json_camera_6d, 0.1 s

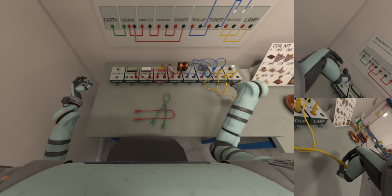R 528 32 574, 0 50 87, 99 -12 7, 0, tips 14 30 89, 16 46 91, 5 38 53. L -291 -96 492, 65 -66 38, 76 56 -32, 11, tips 15 -23 90, 14 -57 91, 5 -37 62. Base. Head 0 55. Camera 576, 0 -50 -86
{"right": {"position": [0.528, 0.032, 0.574], "rotation": [-0.140, -0.859, 0.492, 0.990, -0.122, 0.070], "gripper": 0.000, "thumb": [0.014, 0.030, 0.089], "index": [0.016, 0.046, 0.091], "middle": [0.005, 0.038, 0.053]}, "left": {"position": [-0.291, -0.096, 0.492], "rotation": [0.003, -0.499, -0.866, 0.760, 0.564, -0.322], "gripper": 0.011, "thumb": [0.015, -0.023, 0.090], "index": [0.014, -0.057, 0.091], "middle": [0.005, -0.037, 0.062]}, "base": [0.000, 0.000, 0.000], "head": [0.001, 0.962]}

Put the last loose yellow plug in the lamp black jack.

{"right": {"position": [0.529, -0.009, 0.568], "rotation": [-0.139, -0.858, 0.494, 0.990, -0.122, 0.068], "gripper": 0.000, "thumb": [0.017, 0.048, 0.078], "index": [0.020, 0.027, 0.076], "middle": [0.005, 0.038, 0.052]}, "left": {"position": [-0.291, -0.096, 0.492], "rotation": [0.002, -0.499, -0.866, 0.760, 0.564, -0.323], "gripper": 0.012, "thumb": [0.014, -0.023, 0.090], "index": [0.014, -0.057, 0.091], "middle": [0.005, -0.037, 0.062]}, "base": [0.000, 0.000, 0.000], "head": [0.000, 0.960]}
